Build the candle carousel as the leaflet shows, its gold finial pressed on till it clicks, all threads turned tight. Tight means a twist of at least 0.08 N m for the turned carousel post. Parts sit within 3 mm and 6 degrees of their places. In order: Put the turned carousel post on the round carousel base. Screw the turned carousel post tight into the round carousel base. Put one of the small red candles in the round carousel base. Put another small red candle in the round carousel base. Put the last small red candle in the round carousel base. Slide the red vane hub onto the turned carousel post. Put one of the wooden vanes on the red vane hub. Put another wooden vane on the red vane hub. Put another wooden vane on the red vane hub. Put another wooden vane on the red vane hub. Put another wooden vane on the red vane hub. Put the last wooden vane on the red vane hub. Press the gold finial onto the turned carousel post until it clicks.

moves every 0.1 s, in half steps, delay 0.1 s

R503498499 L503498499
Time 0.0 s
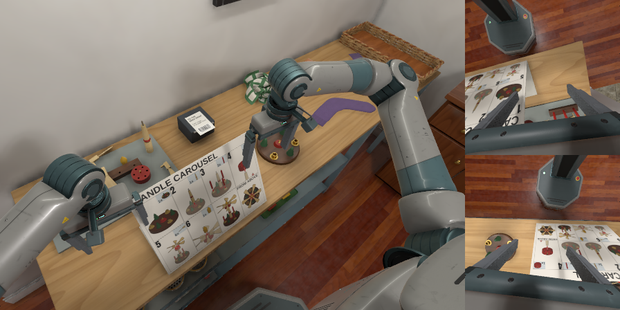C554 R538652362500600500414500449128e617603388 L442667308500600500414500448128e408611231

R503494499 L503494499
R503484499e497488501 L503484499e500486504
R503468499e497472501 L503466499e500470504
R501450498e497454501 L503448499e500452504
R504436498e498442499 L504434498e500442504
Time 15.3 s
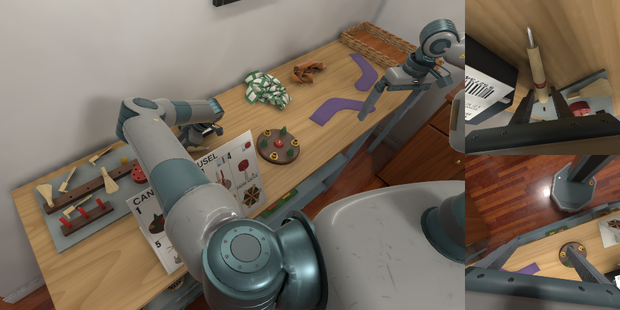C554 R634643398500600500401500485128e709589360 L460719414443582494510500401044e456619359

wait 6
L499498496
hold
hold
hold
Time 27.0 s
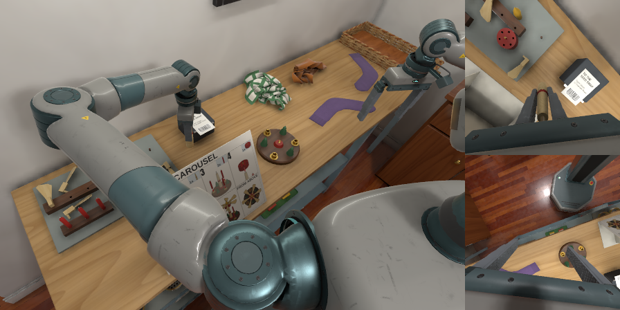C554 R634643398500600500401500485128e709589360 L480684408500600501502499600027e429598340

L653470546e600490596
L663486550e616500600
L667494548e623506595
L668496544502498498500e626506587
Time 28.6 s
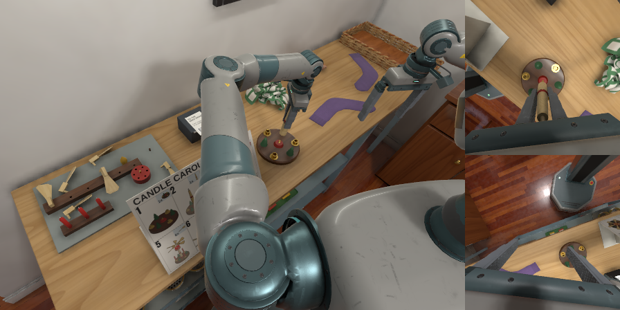C554 R634643398500600500401500485128e709589360 L572686425500600500500500600027e502600377

L498548498
hold
hold
hold
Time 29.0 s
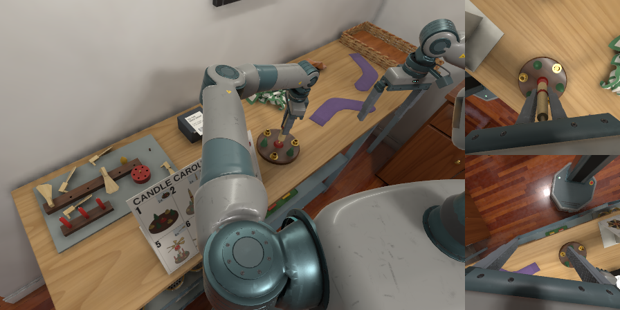C554 R634643398500600500401500485128e709589360 L572693425500600500500500600027e504606376

hold
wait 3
L495498495
hold
hold
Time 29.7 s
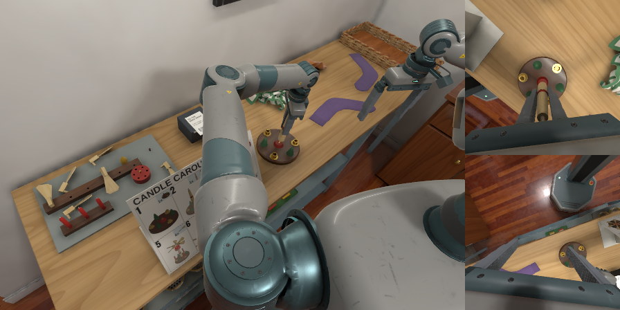C554 R634643398500600500401500485128e709589360 L572694425500600501500499600027e504606376

hold
L498496498
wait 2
L496508499
L496518499
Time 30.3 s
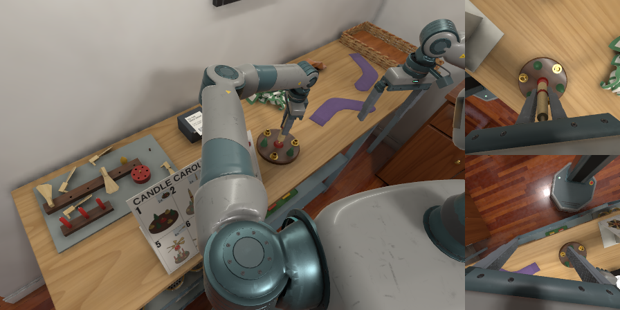C554 R634643398500600500401500485128e709589360 L571694425500600501500499600027e503606376

L496524499
L496520499500500498500
L498514498
hold
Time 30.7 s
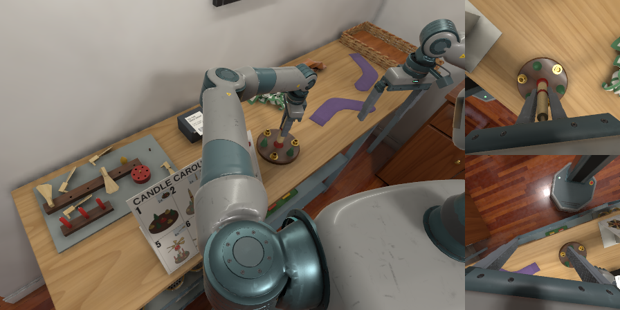C554 R634643398500600500401500485128e709589360 L571697425500600501500499600027e504608376

hold
hold
hold
L498502498
L498508498500508500500
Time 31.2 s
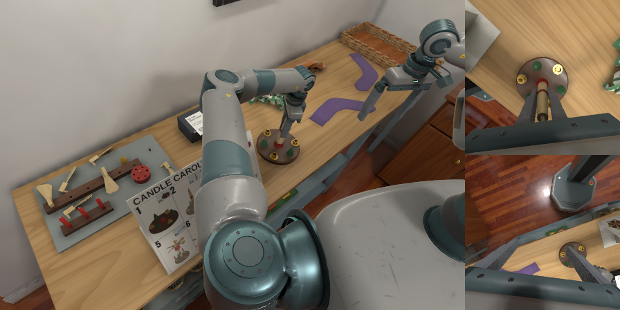C554 R634643398500600500401500485128e709589360 L571698425501600500500500600027e504609376

L498508498500544500500
L498504498502586500500
L498502498502622500500
L498502498502638500500
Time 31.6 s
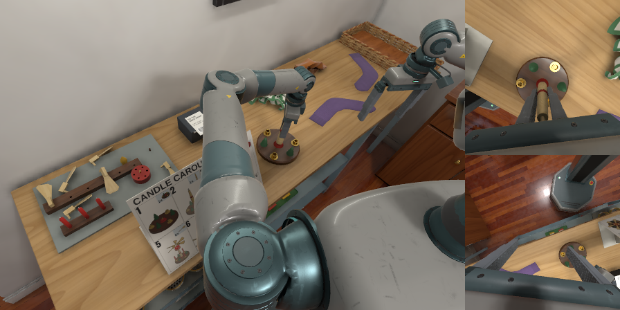C554 R634643398500600500401500485128e709589360 L571699425501600500526500597027e504609376

L498502498502644500500
L498502498502646500500
L498502498502646500500
L498502498502646500500
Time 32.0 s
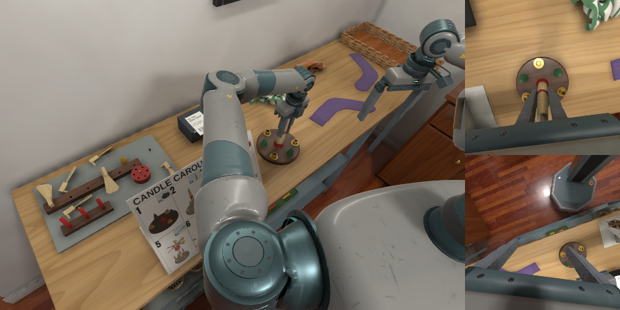C554 R634643398500600500401500485128e709589360 L571699425501600500586500550027e504609376

L498502498504646501500
L498502498504646501500
L498502498502646500500
L498502498502646500500
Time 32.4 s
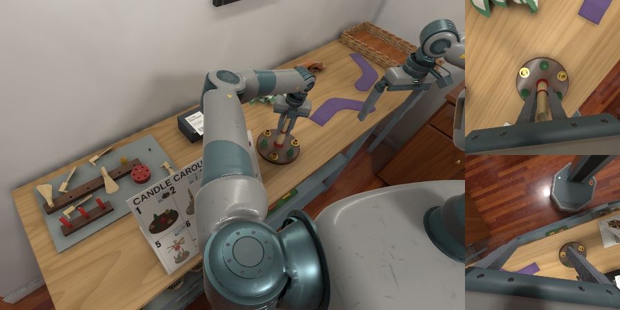C554 R634643398500600500401500485128e709589360 L571699425500600500597500474027e504609376

L498502498502646500500
L498502498502646500500
L498502498502648500500
L498502498502648500500
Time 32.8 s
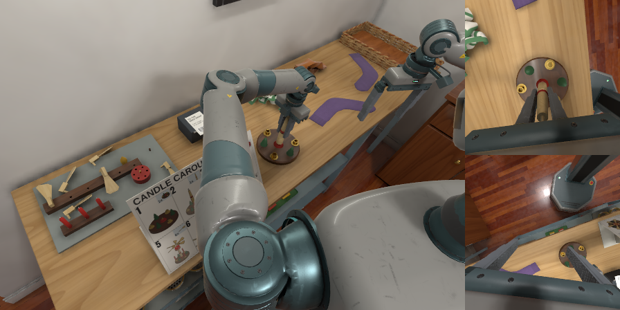C554 R634643398500600500401500485128e709589360 L571699425500600500549500413027e504609376

L498502498502646500500
L498502498502646500500
L498502498502646500500
L498502498502646500500
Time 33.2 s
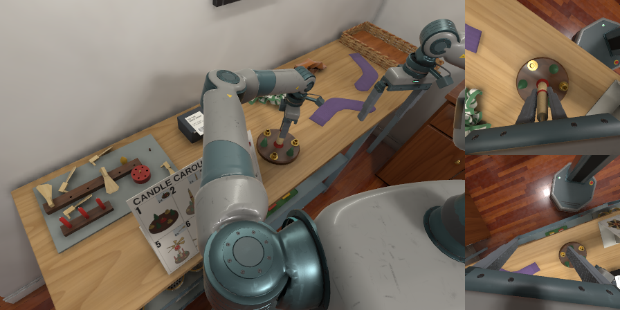C554 R634643398500600500401500485128e709589360 L571699425500600500472500404027e504609376

L498500498502646500500
L498500498502646500500
L498500498502646500500
L498500498502648500500
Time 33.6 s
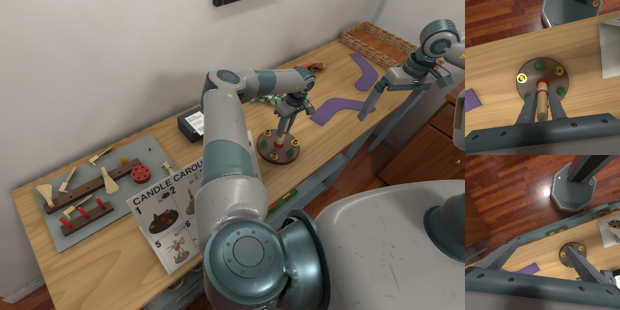C554 R634643398500600500401500485128e709589360 L571699425500600500412500453027e504609376

L498500498502648500500
L498500498502640500500
L498500498502602500500
hold
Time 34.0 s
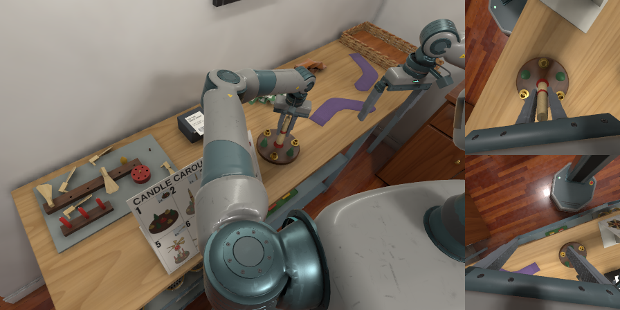C554 R634643398500600500401500485128e709589360 L571699425500600500404500529027e504609376

hold
hold
hold
hold
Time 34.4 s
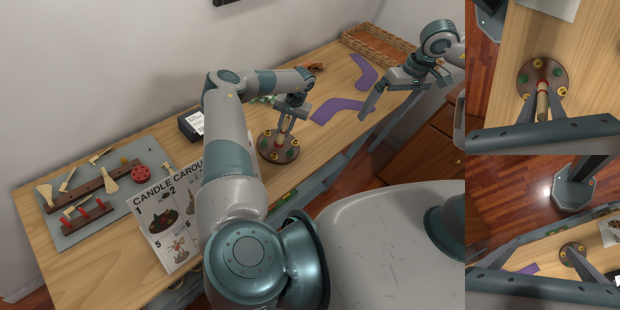C554 R634643398500600500401500485128e709589360 L571699425500600500410500544027e505609376

L498500498500502498511
hold
L498500498
L498498498502500500500
L498496498502476500500
